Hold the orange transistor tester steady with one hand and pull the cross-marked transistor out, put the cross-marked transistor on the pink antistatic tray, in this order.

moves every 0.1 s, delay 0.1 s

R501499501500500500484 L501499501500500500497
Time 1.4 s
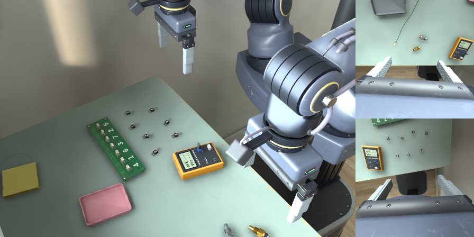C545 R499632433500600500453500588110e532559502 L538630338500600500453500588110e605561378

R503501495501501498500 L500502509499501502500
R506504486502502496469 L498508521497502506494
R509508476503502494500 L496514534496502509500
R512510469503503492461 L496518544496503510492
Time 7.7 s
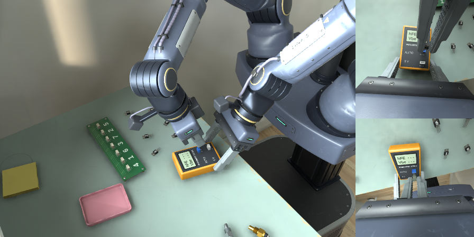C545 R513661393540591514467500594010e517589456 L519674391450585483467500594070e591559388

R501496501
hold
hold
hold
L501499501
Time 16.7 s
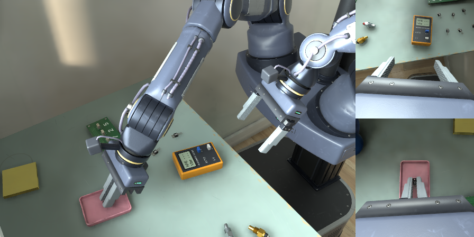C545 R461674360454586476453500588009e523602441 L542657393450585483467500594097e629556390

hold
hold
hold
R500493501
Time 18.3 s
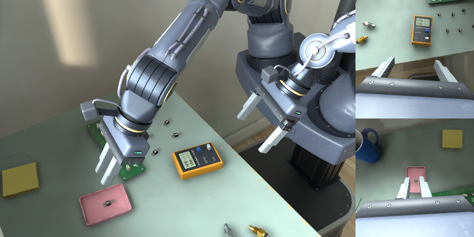C545 R463652361454586476453500588022e526594444 L542657393450585483467500594097e629556390

hold
hold
hold
hold
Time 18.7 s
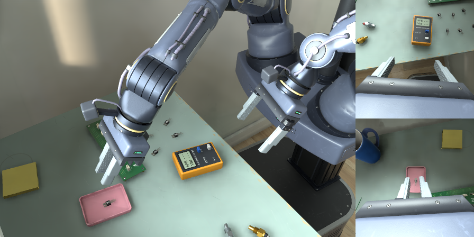C545 R463652361454586476453500588022e525594444 L542657393450585483467500594097e629556390

done
